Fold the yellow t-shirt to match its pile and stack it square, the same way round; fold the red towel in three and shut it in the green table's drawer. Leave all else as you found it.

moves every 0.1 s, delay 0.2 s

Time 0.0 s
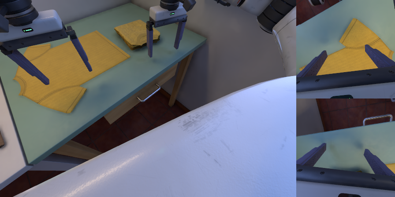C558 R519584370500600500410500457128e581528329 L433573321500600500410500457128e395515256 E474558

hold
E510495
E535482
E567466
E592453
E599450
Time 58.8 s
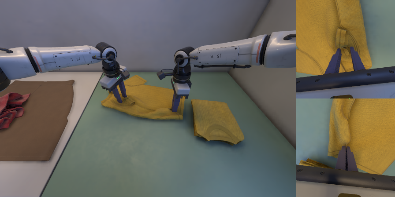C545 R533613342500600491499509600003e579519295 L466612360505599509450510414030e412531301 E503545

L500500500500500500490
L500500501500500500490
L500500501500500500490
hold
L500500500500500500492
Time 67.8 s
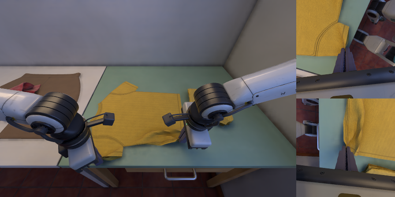C545 R534610302500599514502486599003e597504282 L457610283501600498551498414003e384525281 E503545

R499499492496501500500 L498499498499502500500
R499499494496500501500 L498499499499501500500
R499499495497500501500 L498499499499501500500
R499499495497501500500 L498500499499501500500
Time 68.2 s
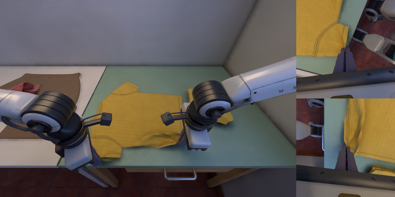C545 R533610299501600508503492600003e597504282 L456609282501600497548496412003e382525279 E503545

R499499495 L498500499
R499500497498500500500 L499500500499500500500
R500500499499500500500
L500500500
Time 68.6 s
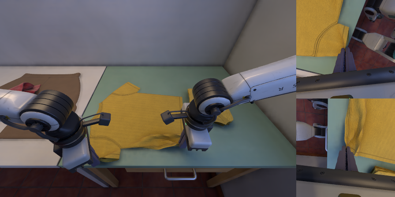C545 R533609296500600504504496600003e597505282 L455609282501600496547495412003e381525278 E503545

hold
hold
R500504499499502500500
R500507498498505500500
R500507498498506500500
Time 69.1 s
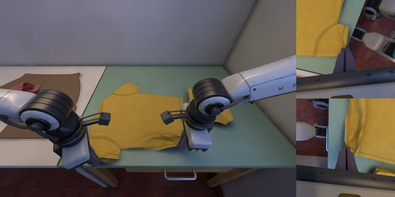C545 R533609296500600503504497600003e597505282 L455609282501600495547495412003e381525278 E503545

R500505498498505500512
hold
R500500499500501500527
R500499499
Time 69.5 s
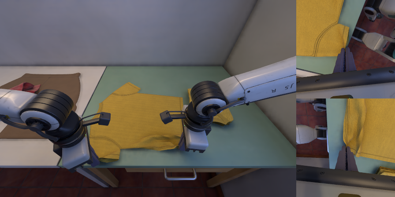C545 R533612295500600500511500599003e597507284 L455609282501600495547495412003e381525278 E503545

R500499499
R500498500
R500497500
R500495501
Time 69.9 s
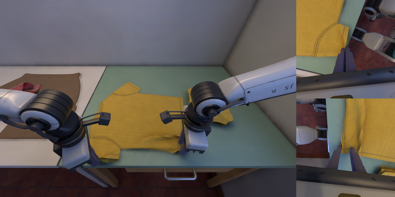C545 R533612295500600500512500599030e597507283 L455609282501600495547495412003e381525278 E503545

R500493501
R500491502
R501490503500500500503e501493496
R501489504
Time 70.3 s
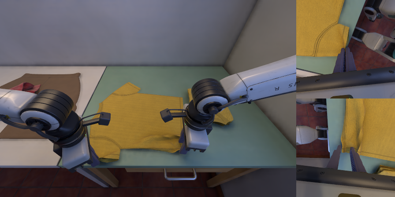C545 R533610295500600500512500599030e597506283 L455609282501600495547495412003e381525278 E503545

R500489504
R500493502
hold
hold
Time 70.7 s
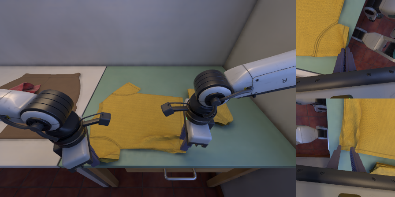C545 R533605297500600500512500599032e598503281 L455609282501600495547495412003e381525278 E503545

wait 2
R499507495500499500496
R499513490499498500493
R499514491499498500500
R499512493500498500500
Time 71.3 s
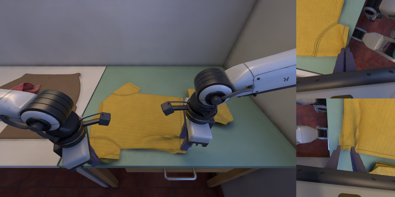C545 R533606296500600500512500599033e598504281 L455609282501600495547495412003e381525278 E503545

R500511496
R500509499
R500507501
R500505501
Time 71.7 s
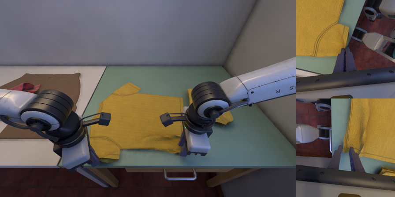C545 R533611293500600500509500600026e597506283 L455609282501600495547495412003e381525278 E503545

hold
hold
R500500500500500500492
hold
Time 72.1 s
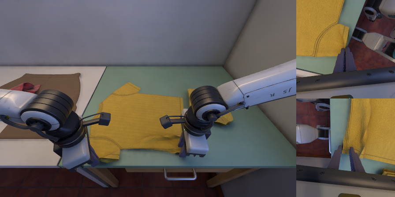C545 R533614293500600500509500600026e596507284 L455609282501600495547495412003e381525278 E503545

hold
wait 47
R500500499500500500491
hold
hold
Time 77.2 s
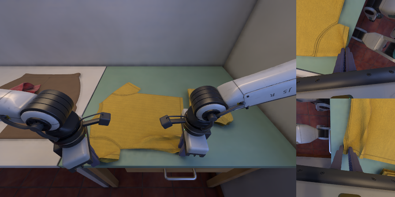C545 R533614293500600500509500600018e596507284 L455609282501600495547495412003e381525278 E503545

hold
hold
hold
R500500500500500500495
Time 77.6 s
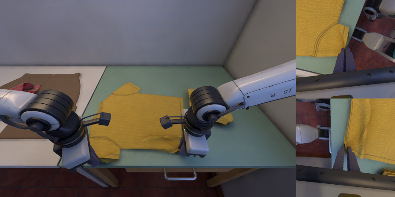C545 R533614293500600500509500600008e596507284 L455609282501600495547495412003e381525278 E503545

hold
R500500499
hold
hold
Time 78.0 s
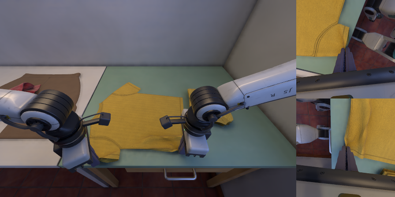C545 R533614293500600500509500600003e596507284 L455609282501600495547495412003e381525278 E503545

hold
R500498500499500500500 L500495502499502499500
R500496501498500501500 L500490504499504499500
R500495502497500501500 L501488506499505499500
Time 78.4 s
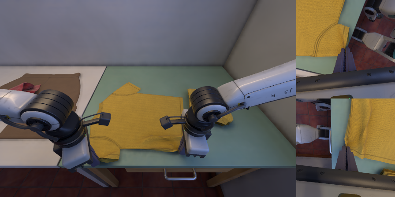C545 R533613292500600499509501600003e597507284 L455609282502600495546494411003e381525278 E503545

R500494501497500500500 L502487508498506500500
R500494502497500500500 L501487509498506500500
R500494503497500500500 L501487510498506499500
R501494503496500500500 L502487511499506499500
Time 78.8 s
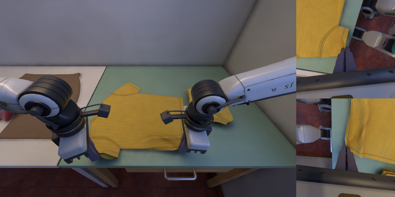C545 R532611293499600495509505599003e598508283 L456604285502600492539492408003e381524278 E503545

R500494504496501501500 L502488512499507499500
R501494505496501501500 L502487513498507499500
R501494505496500500500 L502487514498507499500
R501494505496500500500 L502487515498507500500
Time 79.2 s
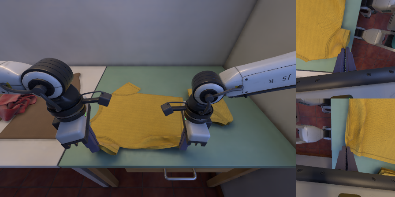C545 R533608295498599490510510599003e599508283 L456598290503599490529490405003e382522278 E503545

R500494506496500500500e498500501 L502487516498508500500
R501494506496501500500e498499501 L503487517498508499500e508493506
R501494506496501500500e499501501 L503487518498508499500
R501495507496500501500e499503502 L502488519498509499500
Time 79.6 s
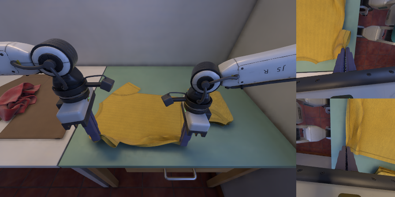C545 R533605297498599483510517598003e599509283 L458592297502599486518486403003e385520281 E503545

R501495508495500501500 L503488520498509499500
R501495508495501500500 L503489520498509499500
R500495508496501500500 L503490521498509499500
R500495508496500501500 L503492522498509499500
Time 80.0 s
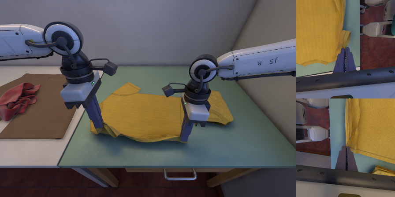C545 R534603300497597476510524597003e598510284 L459586306502598483505482402003e389518284 E503545

R501496509495500501500 L503495522498509499500
R501498509495500501500 L504500522498509499500
R501499509495500500500 L504506523498509499500
R501500509495501500500 L503510522498508499500
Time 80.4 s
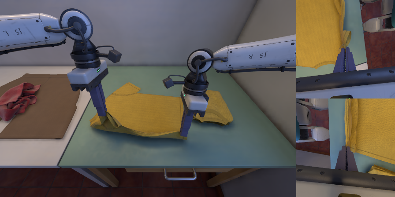C545 R534601304496595470511531595003e597512286 L460583315501598479490479403003e395518289 E503545

R501501510496501501500 L502511521499508499500
R501503509496500501500 L503511520499509499500
R502503509496500500500 L503512519498509499500
R501504509496500500500 L503513519498509499500
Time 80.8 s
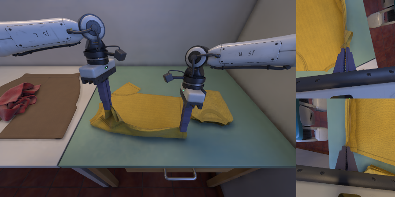C545 R534601308495593463511538592003e594515288 L462587325499597475477476406003e402520294 E503545

R500504508496500501500 L503513518499508499500
R501504507496501500500 L503513517499508499500
R501505507496501500500 L502514516499508499500
R501506507496500500500 L502514516499508499500
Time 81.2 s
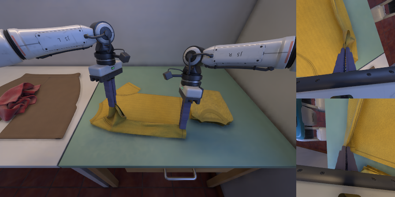C545 R535603312494590457511544589003e591519291 L463593333498596472465473410003e410524299 E503545

R501506506496500501500 L502514515498508500500
R501505505496500501500 L502513513498507500500
R501505505496500500500 L502513512499507499500
R500506504497500500500 L502513511499507499500
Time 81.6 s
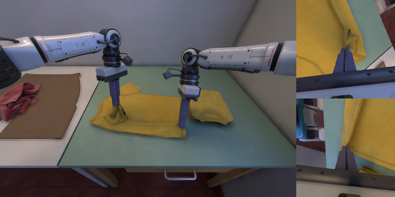C545 R535605315493587451511550586003e587523293 L464599340495595469454470416003e418529303 E503545

R500506503497500500500 L501514511499506499500
R500506503497501500500 L502513509499506499500
R500506503497501500500 L502512508499505500500
R501505502497500500500 L501512507499505500500
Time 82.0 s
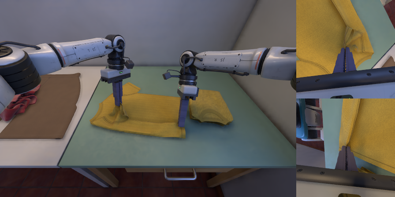C545 R535608317492584446511554583003e584527295 L465605345493594468445470422003e426533305 E503545

R501505501 L500511505499505500500
R500503501499500500500 L500506502
hold
hold
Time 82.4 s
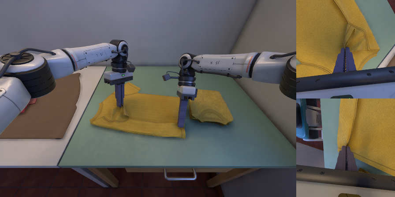C545 R536610317492582443511557581003e581531296 L465610347491594466440468427003e433537306 E503545

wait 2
L500500500
hold
L500500500500501499500
hold
L500500500500500500500
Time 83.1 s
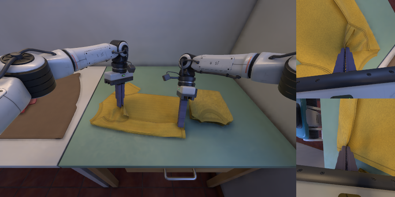C545 R535610318492582443511557581003e581531297 L465610347491594467440468427003e433537306 E503545

hold
hold
R500499501501500500510 L500501501501500501510
R500499501502500500521 L501500502501500502523
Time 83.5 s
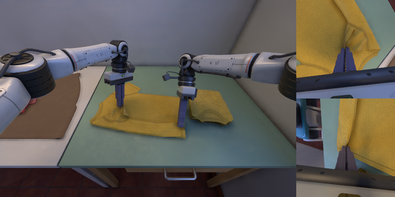C545 R535610318492582443511557581003e581531297 L465610347491594467440469427003e432537306 E503545

R501499502502500500500 L502500502502500502500
R501499502502500500522 L502500502502500502525
R500499503504500500500 L502500503502500501500
R500499504505500499505 L503500504503501500500
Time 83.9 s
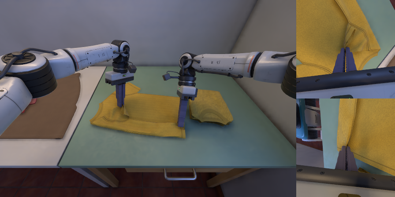C545 R536610318492583445511555582003e581530296 L466610348489594469440469426013e433536306 E503545

R501500505505500499500 L504500505503501501500
R501501507506500499500 L505500506503500501500
R502500508506500499500 L507500507503500500500
R501499507506500500500e503491498 L508500508504500498500
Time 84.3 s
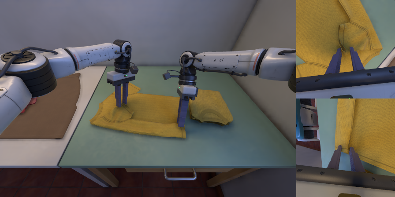C545 R536609320493587451512550586026e583528296 L467610349488595472440471425028e434536306 E503545

R501500507507500500500 L509500509505500498500
R501499508507500499500 L509500510505500498500
R502500509506500499500 L510501510505500498500
R501500510506500499500 L508501510505500498500
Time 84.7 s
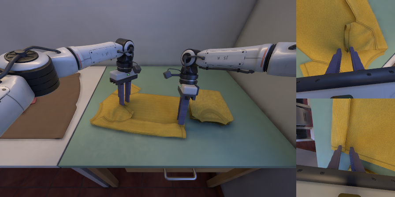C545 R536609324494592461512539591026e585523294 L471610353489597479440477424028e436535306 E503545

R501500510507500499500 L507501509505500498500
R501499510507500499500 L504500508505500498500
R502498510508500499500 L502498508505500498500
R501496509509500499500 L500496507504500498500e493493499
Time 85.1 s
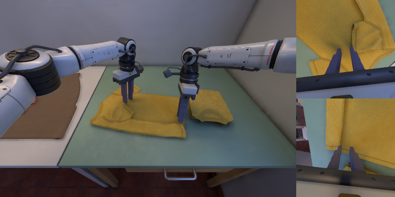C545 R537609328496595471513530595026e586521293 L474611358492599486439484422028e436535306 E503545

R501493510509501499500 L500492506504500498500
R502490511509500499500 L500488506504500498500
R501487510509500499500 L500486505504500497500
R501485510509500499500 L499484505504500497500
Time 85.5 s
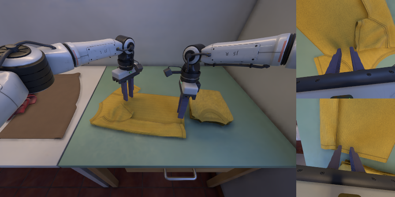C545 R538607332497598482514518597026e588517292 L474608360495600492439491421028e433532306 E503545

R501484511508500498500 L499481505504500498500
R502485510508500498500e500485495 L499482504503500498500
R501490506 L500489502
hold
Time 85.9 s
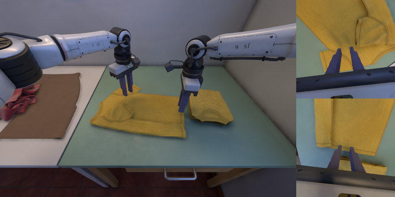C545 R538601337499600495514505599026e590512289 L474601363499600498439498421028e429528305 E503545

hold
hold
hold
hold
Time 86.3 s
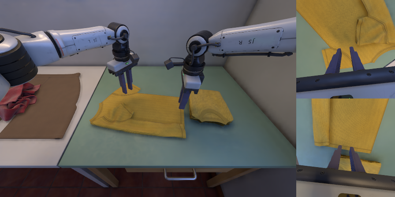C545 R538598338500600500514500599026e590509288 L474599363500600500439500421028e428527305 E503545

B505500499
B517500496
B532500492
L500502502500500500500 B542500490
B543499490
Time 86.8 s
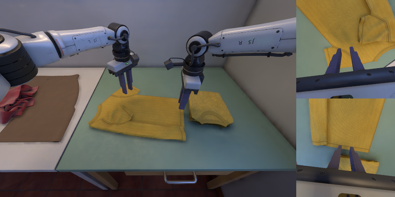C545 R538598338500600500514500599026e590510289 L474598363500600500439500421028e428527305 E503545

B535499492
B519500496
hold
R499498498501500500500 L499498498
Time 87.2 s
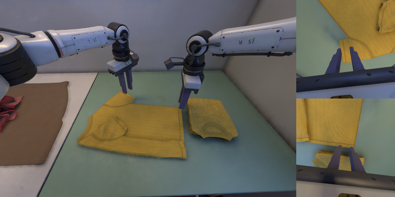C546 R538599338500600499514501599026e590509287 L474599363500600500439500421028e427527303 E503545

hold
hold
hold
hold
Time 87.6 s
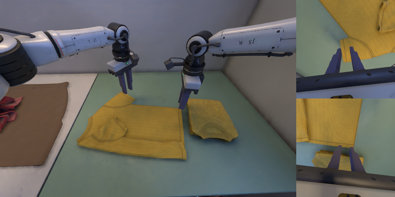C545 R538598338500600500514500599026e590509288 L474599363500600500439500421028e427527305 E503545

R500502502 L497501503
R500505504 L493503507500500500497
R500508505500499500500 L491505509
R501509506500499500497 L490506509
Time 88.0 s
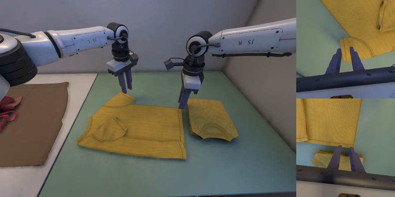C545 R538599339500600500514500599026e590510288 L473599364500600500439500421028e427527305 E503545

R501509506 L490508509
R500510506500499500500 L490509510
R499511506 L492510509
R500511505501499500500 L493511508
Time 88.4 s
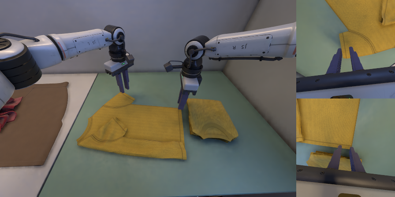C545 R539603341500600500513500599024e589512290 L469602368500600500439500421025e428529305 E503545

R500511503 L494511506
R500511502 L495511505500500500497
R500511502 L497512504
R500510502 L498512503
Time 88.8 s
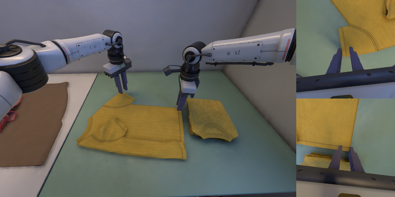C545 R539608343500600500512500599023e588515291 L466607371500600500439500421025e430532305 E503545

R500508501 L499511502
R500507500 L499510501
L500506501
R500501500
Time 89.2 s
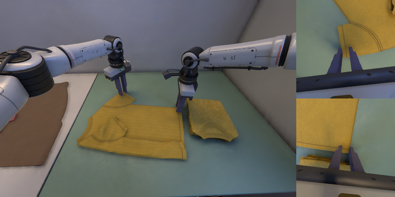C545 R539612344500600500512500599023e587518292 L465612373500600500439500421022e432536306 E503545

hold
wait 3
R500500499
hold
hold
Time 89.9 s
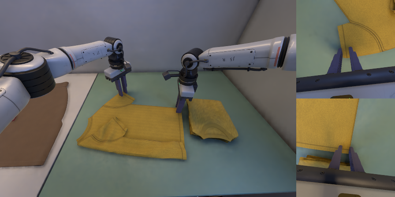C545 R539613343500600500512500599023e587518292 L465613373500600500439500421022e432536306 E503545

hold
L499501499
R500501499 L498502498
L498502498
R500501499 L499502498
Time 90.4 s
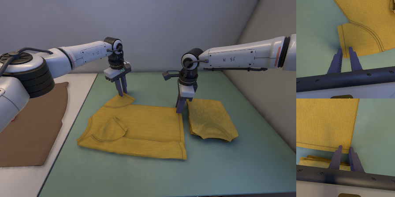C545 R539613343500600500512500599023e587518292 L465613372500600500439500421022e432536306 E503545

R500501500 L500503499
R500501500 L500504500
R500501500 L500504500
R500502500
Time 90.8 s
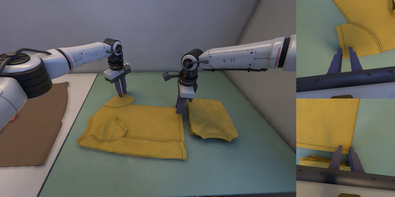C545 R539613343500600500512500599023e587518292 L464614372500600500439500421022e431537306 E503545

L500504500
hold
R500501500500500500494 L500503500500500500496
L500504499
R500501499499500500490 L499504499500500500490
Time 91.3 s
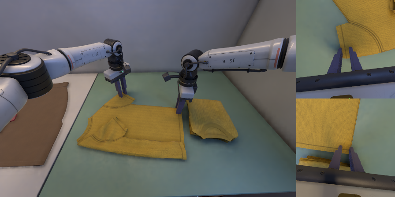C545 R539614343500600500512500599023e587519293 L464614372500600500439500421022e431537306 E503545

R499502498499500500490 L499503498500500500490
R499502498500500500490 L498503498
R500501499500500500497 L499504498499500500497
R500502499500500500493 L499504498499500500495
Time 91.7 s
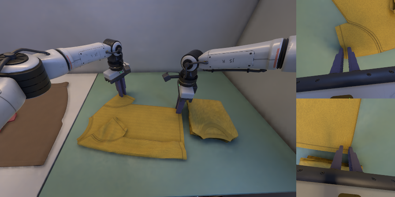C545 R538614342500600500512500599014e587519293 L464614372500600501439501421012e429536305 E503545

R500502499500500500493 L498504498
R500502498
L498503498500500500497
R500503499500500500495 L498504498
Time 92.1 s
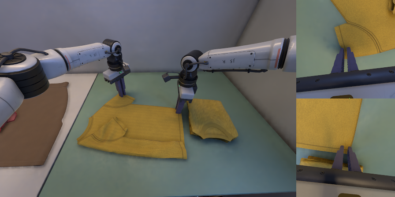C545 R538614342500600500511500599013e587519293 L464614371500600500439501421006e428537305 E503545

R500503498
L498504499499500501500
hold
hold
